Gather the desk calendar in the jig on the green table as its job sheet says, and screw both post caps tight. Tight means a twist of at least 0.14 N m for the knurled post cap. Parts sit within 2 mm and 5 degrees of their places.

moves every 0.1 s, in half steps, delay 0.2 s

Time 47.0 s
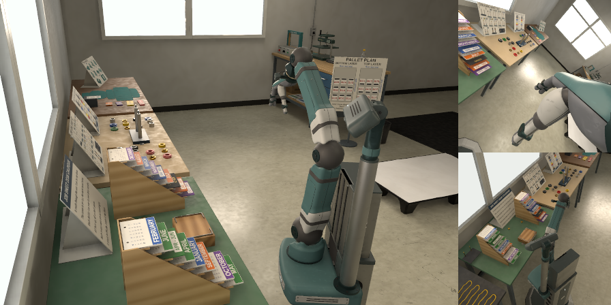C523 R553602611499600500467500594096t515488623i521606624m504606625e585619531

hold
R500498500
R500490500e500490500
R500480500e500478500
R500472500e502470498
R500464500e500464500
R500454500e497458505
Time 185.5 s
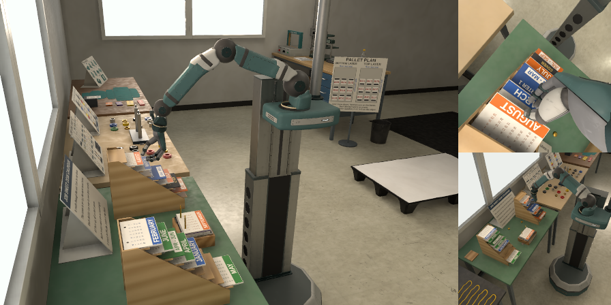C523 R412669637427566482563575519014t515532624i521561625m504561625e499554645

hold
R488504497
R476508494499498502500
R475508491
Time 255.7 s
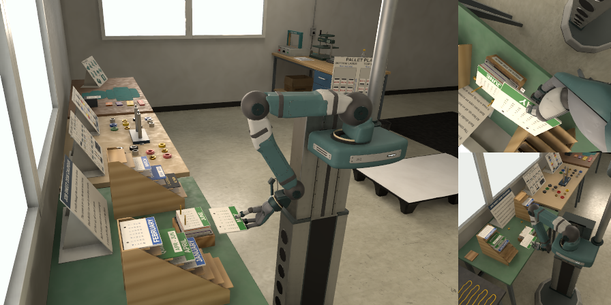C523 R514695557402505483503599512000t515541623i520555625m504555624e526585551

B456500500
B466500500
B477500500
B489500500
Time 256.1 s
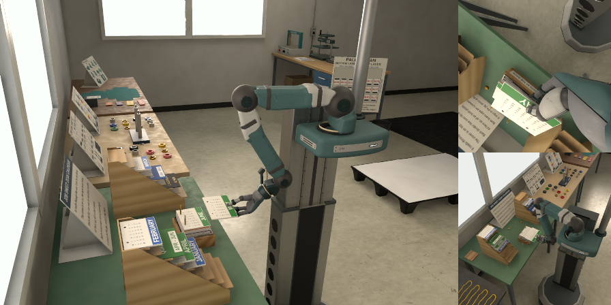C523 R507695575402505483503599511000t515541623i520555625m504555624e518585573

R501498498
hold
hold
Rt500516494i500489495
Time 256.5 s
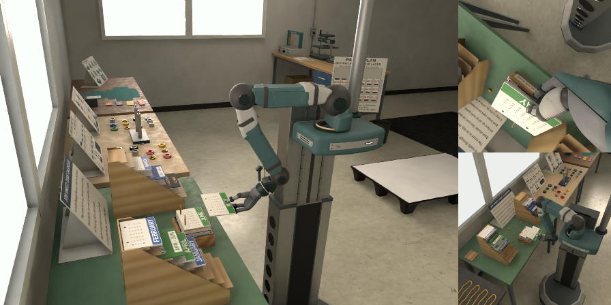C523 R505695581402505483503599512000t515541623i520555625m504555624e516585579

hold
hold
R477494499501500494500t501517493i500492496
R449486497501500487500
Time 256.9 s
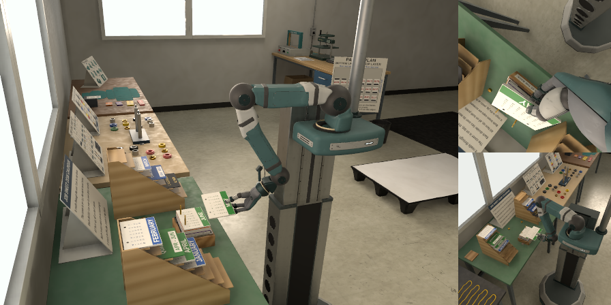C523 R505695581402505483503599512000t514540624i521553624m504555624e516585579

R429482497502500481500
R425482498503500479500
R428486495502500481500
R436492492503498484500
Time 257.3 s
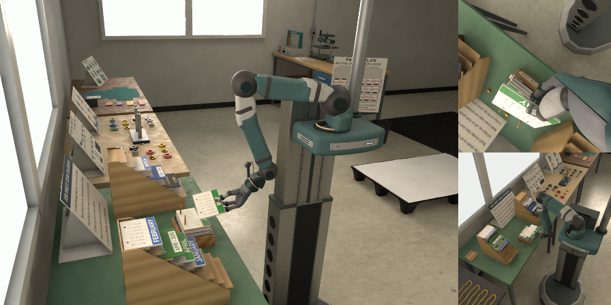C523 R493693580403516483514598513000t514540624i522554623m504556624e517574580

R449500491501498487500t502517493i499493497
R463504490501498492500
R479504493
R491502496500500500500
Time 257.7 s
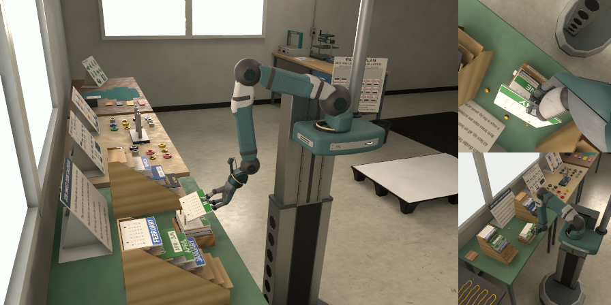C523 R481693579405526483524596514000t514540624i522554623m504556624e519563580

hold
R498500499
hold
hold
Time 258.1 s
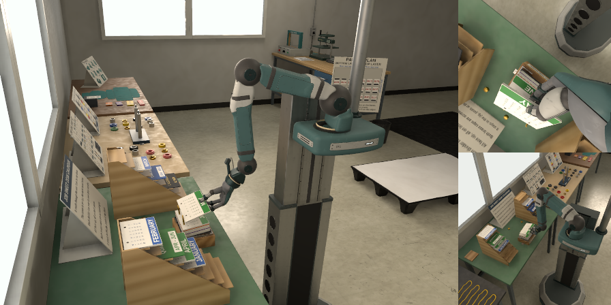C523 R480693578405527482525596514000t515540623i522554624m504556624e520563579

R495496498
R493492497
R493492497
R493494497
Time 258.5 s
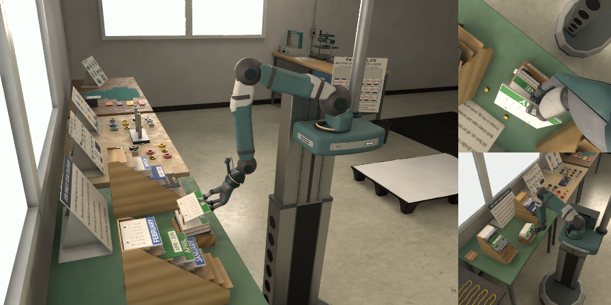C523 R479692578405527482525596514000t515540623i522554624m504556624e520563579

R495502498
R496510498
R498516499
R498518499
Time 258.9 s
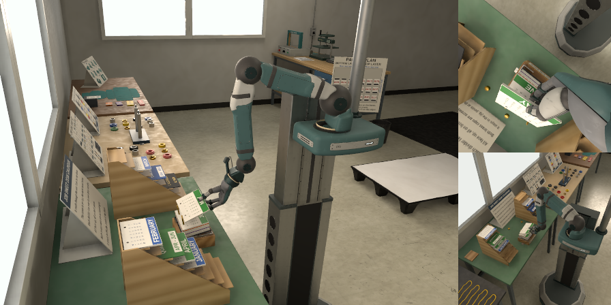C523 R478692578405527482525596514000t515540623i522554623m504556624e520562579

R498516499
R498514499
R498510499
hold
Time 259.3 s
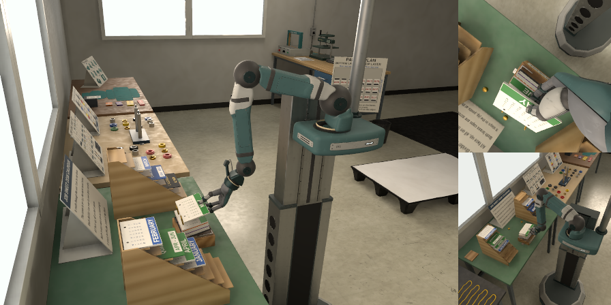C523 R478695578405527482525596514000t515541623i522555624m504556624e519565579

hold
hold
R498504499499502497500t501508497i499495499m500497499
R496508498t500499500i500499500m500499500
R496508498499500497500t500498500i500502500m500502500
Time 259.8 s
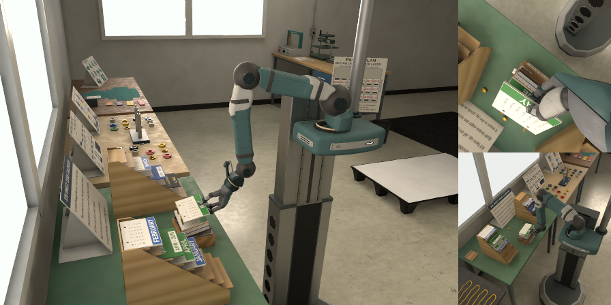C523 R479696578405527482525596514000t515541623i522555624m504556624e519566579

R498508499501500494500t500497500i500503500m500504500
R499510502500500489500t500498500
R501510503502500486500
R502508501501500483500i500500499
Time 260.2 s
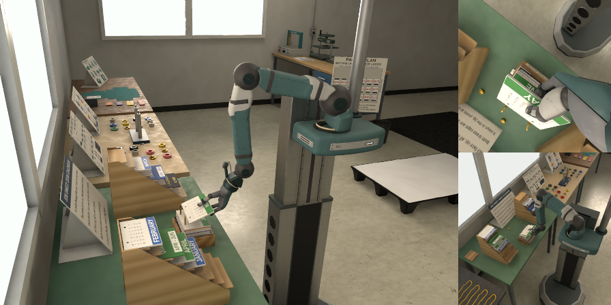C523 R478698577406530483528595514005t515538624i522558624m504558624e519566579

R500508500501500483500m500499500
R499508502501500483500
R501508503502500481500
R505508502501500483500
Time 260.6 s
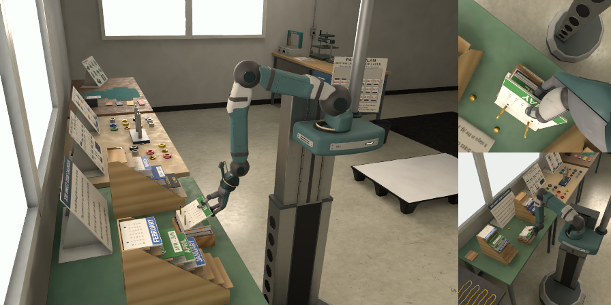C523 R478700578410541483539591515007t515537623i522559624m504560624e519564579

R511508505502502486500
R519506506500502489500
R528502510
R544494515501502498500
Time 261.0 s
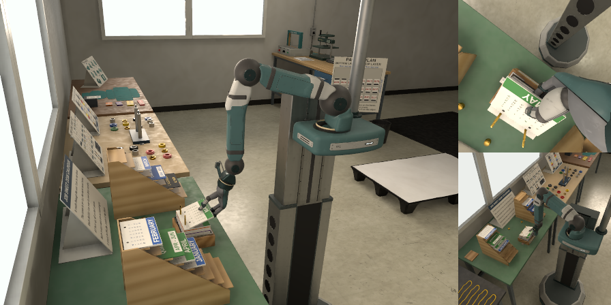C523 R480703578416552484550585515007t515537624i522559624m504559624e520563579

R557482520500504500500
R562472523499506502500
R558468521499506502500t500498500i500499501
R542474514t500496500i500501501m500502500
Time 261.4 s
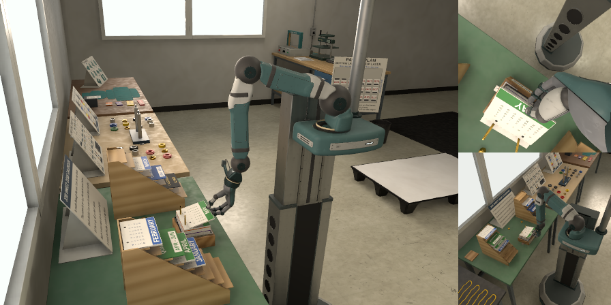C523 R489701581417554486552584515007t515537624i522559624m504559624e520561581

R525484509499502502500t500496501i500502501m500502501
R509494504m500502501
R502498501500500500500i499502501
Rt500499500
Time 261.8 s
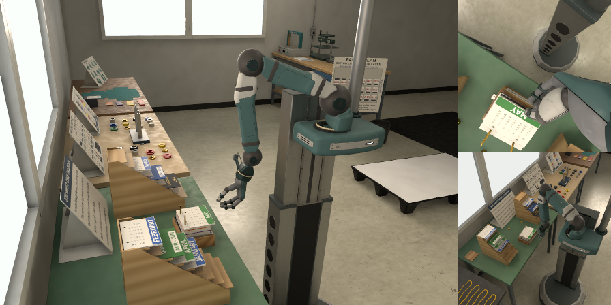C523 R498696585416553488552585513011t515534624i522560625m504560624e522556583

Rm500501500
hold
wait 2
B496500500
B485500500
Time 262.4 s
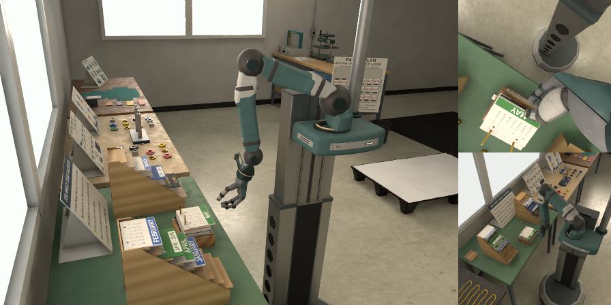C523 R499696585416553488552585513015t515532624i521562626m504562625e522555583

B475500500
B475500501
B486500501
hold
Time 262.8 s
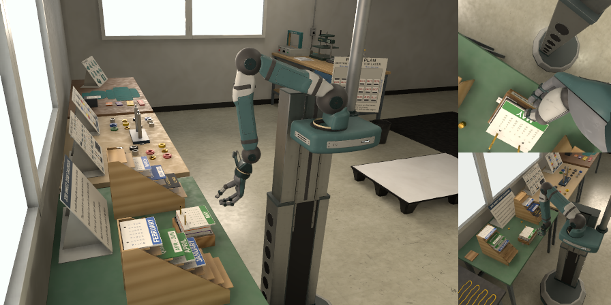C523 R497695590416553489552585513015t515532624i521562626m504562625e520555589

hold
hold
hold
hold
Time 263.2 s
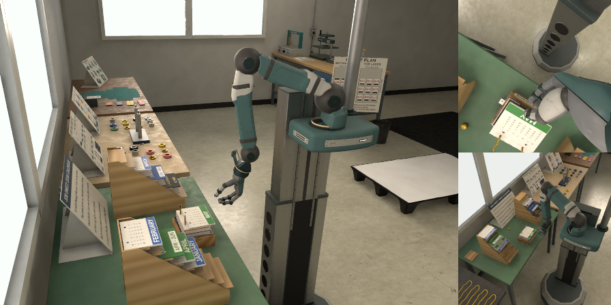C523 R496695593416553488552585513015t515532624i521562626m504562625e519555592

hold
hold
hold
hold
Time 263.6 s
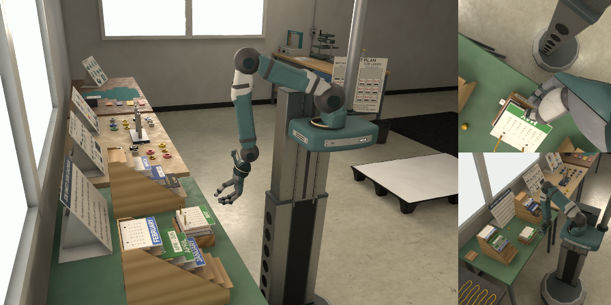C523 R496696593416553488552585513015t515532624i521562626m504562625e519555592

R499516478501494494500
R495534456501486487500
R487544455503486484500
R481542463501490483500
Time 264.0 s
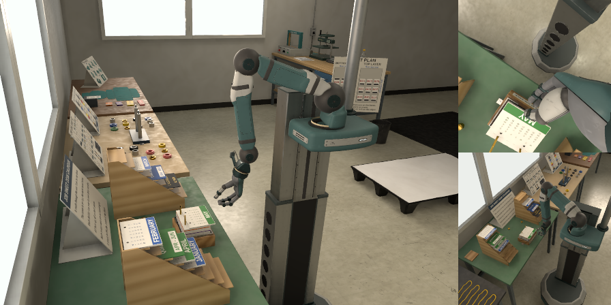C523 R495697592417555487553584514015t515532624i521562626m504562625e519556590

R482532477502494486500
R486518487502496490500
R493508495
hold
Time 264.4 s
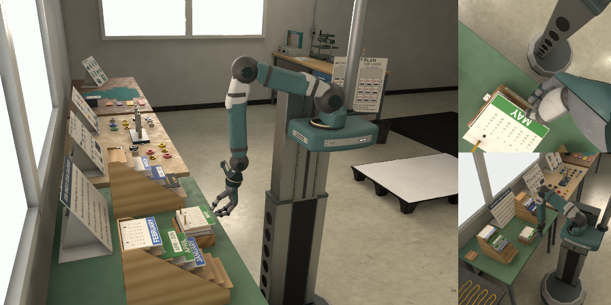C523 R492706584425564481561577519015t515532624i521562626m504562625e517562585

hold
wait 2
R489504495
R480508491
R476508490501498498500
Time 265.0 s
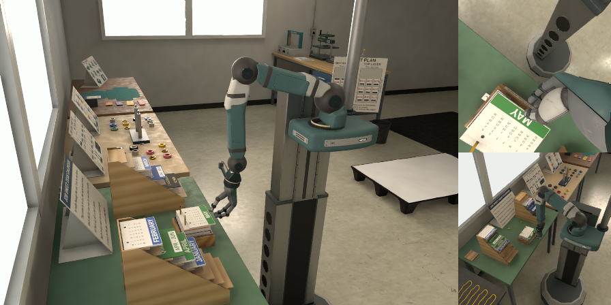C523 R491707583427565481562576520015t515532624i521562626m504562625e517563584

R478504490
R479502493
R481500494
R489500495
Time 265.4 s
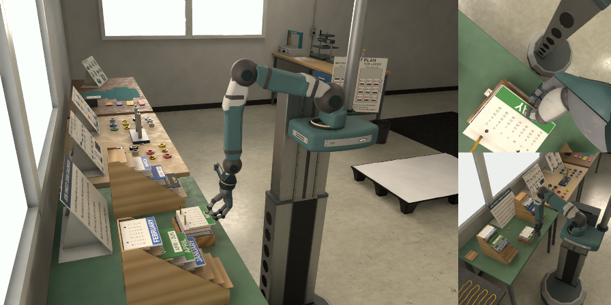C523 R487708581428566480563575521015t515532624i521562626m504562625e517564583

hold
hold
hold
Rt500505500i500494500m500496500
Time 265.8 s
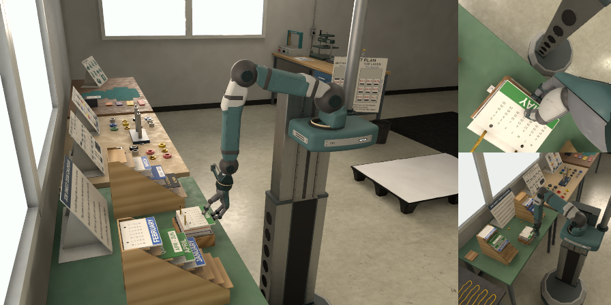C523 R484708580427566480563575521015t515532624i521562626m504562625e517565583

hold
Rt500505500i500493499m500495500
Rt500499500i500498499m500495500
Rm500495500
Rm500495500
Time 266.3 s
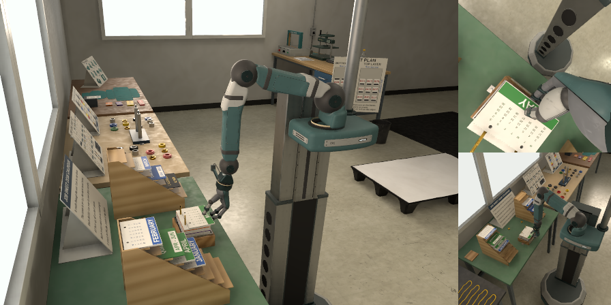C523 R484708580427566480563575521008t515535625i521557626m504557625e517565583

Rt501507498i500496499m500500499
Rt501515495i500492497m500498498
Rt502522492i499488495m500496497
R502500501500500500500t502521492i499487495m501494497
R505500502500500504500t502520493
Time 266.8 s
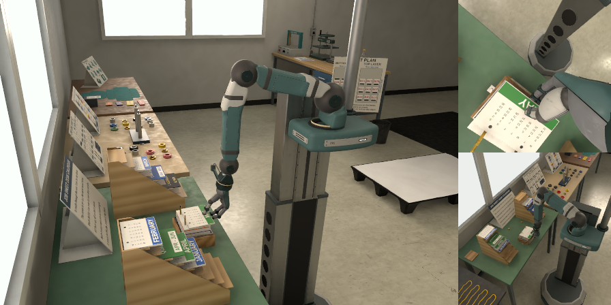C523 R484708580427566480562575521004t515536624i521555625m504555625e517565583

R511500505498500514500
R515500506497500523500m500494497
R519500506496500524500
R521500507497500527500
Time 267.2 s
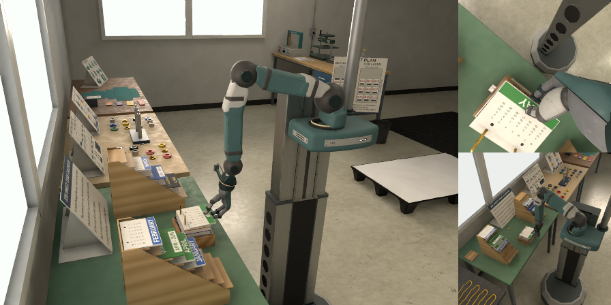C523 R485708581422560480556580520002t515538624i521555625m505555625e516565583

R523500508496500529500
R525500509496502529500
R524500510496502529500
R526498511496502529500
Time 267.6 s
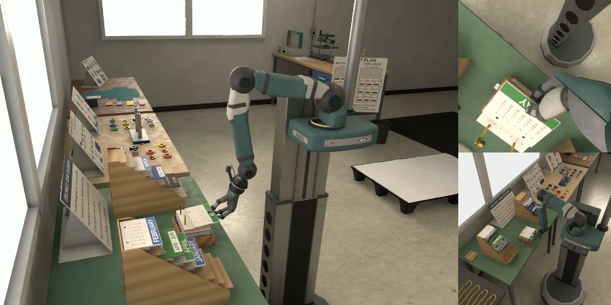C523 R489707582412542478539591517000t515539623i521554625m504554624e515571583

R530496511496502529500
R535484511497502527500
R542470514497502527500
R539460515496504524500
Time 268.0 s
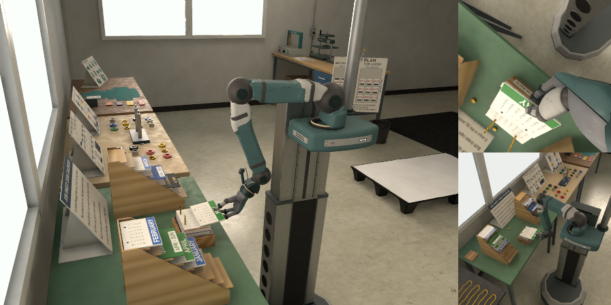C523 R495706584405522479519597514000t515539624i521553624m504553624e513581584

R530456511497502521500
R517466505499500513500
R505484502499500506500
hold
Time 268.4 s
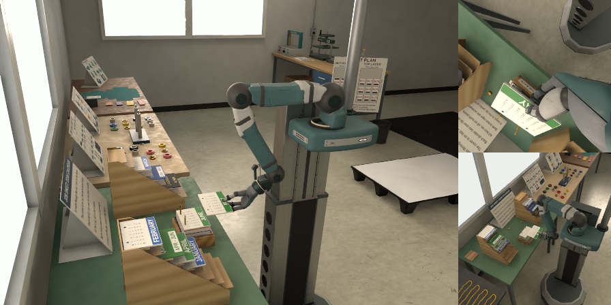C523 R502697587402506480504599512000t515539624i521553624m504553624e513586585

hold
B501500500
B508500500
B519500500
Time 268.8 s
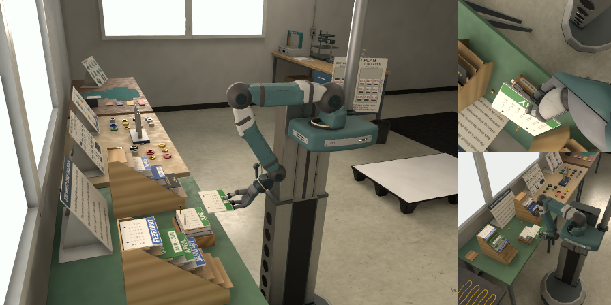C523 R503696587402505480502599512000t515539624i521553624m504553624e513586586

B525500500
B520500500
hold
hold
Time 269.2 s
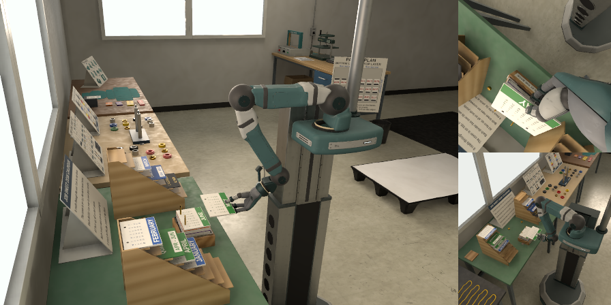C523 R505696579402505480502599512000t515539624i521553624m504553624e515586579

hold
hold
hold
hold
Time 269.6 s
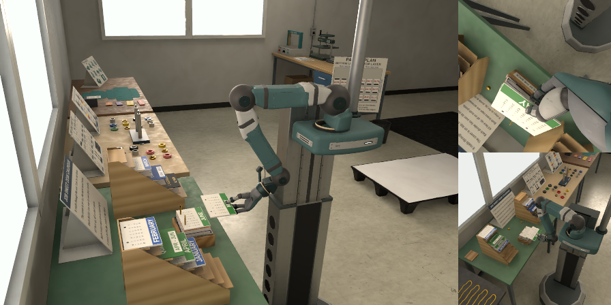C523 R505696580402505480502599512000t515539624i521553624m504553624e516586578

hold
hold
hold
hold
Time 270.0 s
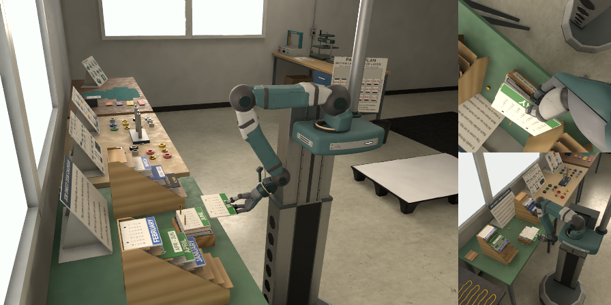C523 R505696579402505480502599512000t515539624i521553624m504553624e516586577

R475492502501500494500
R450484504503502488500
R432480505503502484500
R424478504502502481500
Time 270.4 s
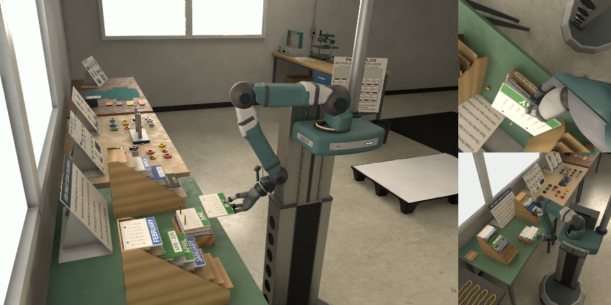C523 R502695579402508480505599512000t515539624i521553624m504553624e516583578

R426480500502502481500
R434488497503500484500
R448498495503498488500
R464502493501498492500
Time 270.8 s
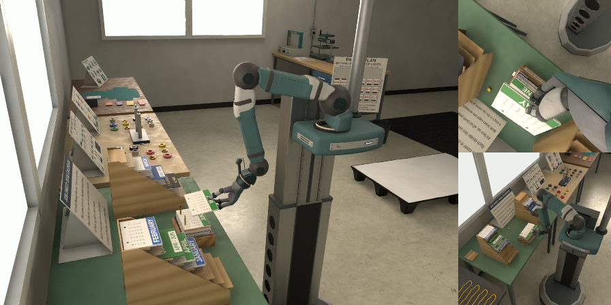C523 R486691579404520482518597514000t515539624i521553624m504553624e519566580

R481502494500500496500
hold
R500500500
hold
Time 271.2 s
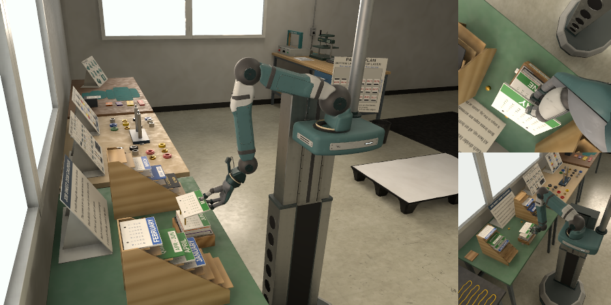C523 R480692578405526481523596515000t515539624i521553624m504553624e520562580

hold
R500506500
R500512500
R500516500
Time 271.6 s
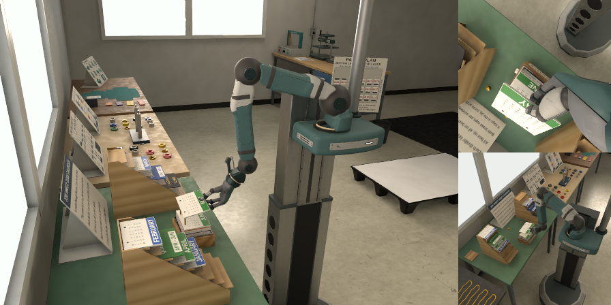C523 R480692578405526482523596515000t515539624i521553624m504553624e520562580

R500516500
R502516501
R500514500
R500514500
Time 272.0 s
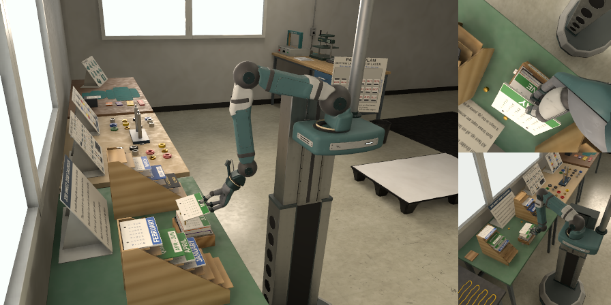C523 R479695578405526482523596515000t515539624i521553624m504553624e519566579

R502514501
R502508501
R500502500
hold
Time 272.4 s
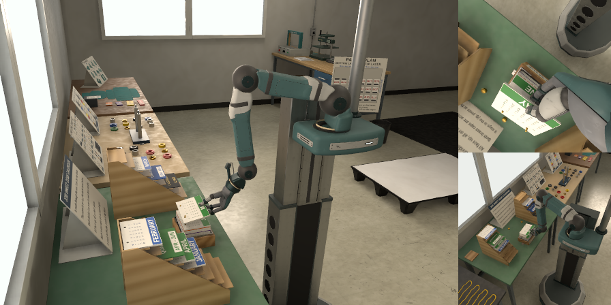C523 R480698578405526482523596515000t515539624i521553624m504553624e518569579

hold
R500504500501500498500t501509497i499495498m500497499
R500506500502500496500t501500500i500499500m500499500
R500508500500500496500t500498500i500502500m500502500
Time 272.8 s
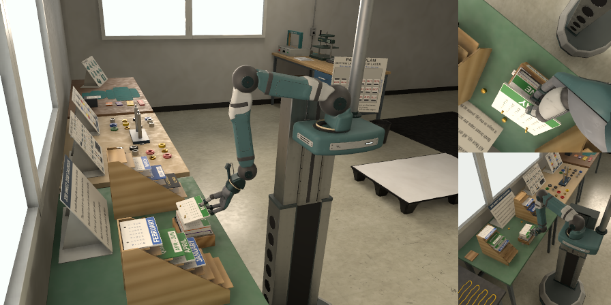C523 R480698578405526482523596515000t515539624i521553624m504553624e518569579

R500508500501500494500t500496500i500504500m500505500
R498506499500500489500i500504500
R497504501503500484500
R497502501502500481500
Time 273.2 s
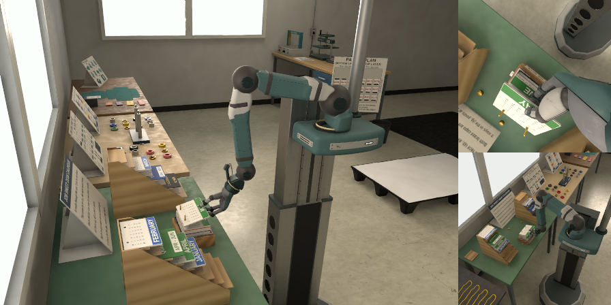C523 R479700578406530482527595516006t515535624i521556625m504557624e518570579

R498502499502500481500
R498504499502500481500
R497502501501500483500
R501502503501500483500
